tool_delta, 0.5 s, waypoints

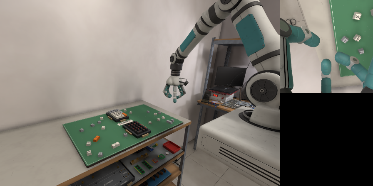R 231 280 904, 0 100 0, -90 0 43, 33, tips 0 -29 133, 113 -37 129, 13 18 133, -13 18 133, -113 -37 129. Base. Camera 415, 1 27 96, 100 -4 0

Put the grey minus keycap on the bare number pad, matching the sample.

R515570583500500554488t500510500i500500501m497498500r503498500l500500501 B500500500
